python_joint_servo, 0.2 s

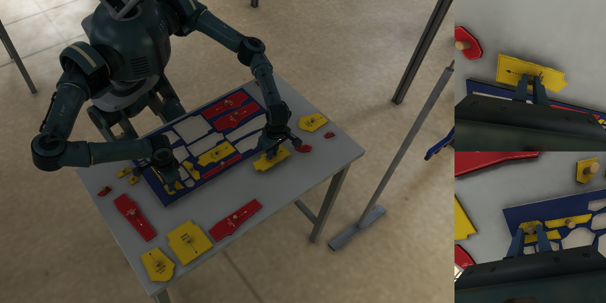R joints 94 58 -110 117 -95 74 -18, 396 -245 844, 0 0 -100, -97 22 0, 24. L joints 77 9 -79 51 75 -89 29, 593 80 845, 0 0 -100, -19 -98 0, 12. Torso joints 354. Base. Camera 1004 -690 1998, -38 47 -80, 78 63 0
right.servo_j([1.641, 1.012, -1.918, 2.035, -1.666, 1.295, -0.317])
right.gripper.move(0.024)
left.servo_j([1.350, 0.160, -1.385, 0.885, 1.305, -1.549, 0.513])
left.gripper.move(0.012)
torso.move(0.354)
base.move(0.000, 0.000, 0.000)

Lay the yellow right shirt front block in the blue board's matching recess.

right.servo_j([1.666, 1.030, -1.903, 2.025, -1.634, 1.324, -0.350])
left.servo_j([1.384, 0.186, -1.394, 0.960, 1.336, -1.582, 0.457])
left.gripper.move(0.000)
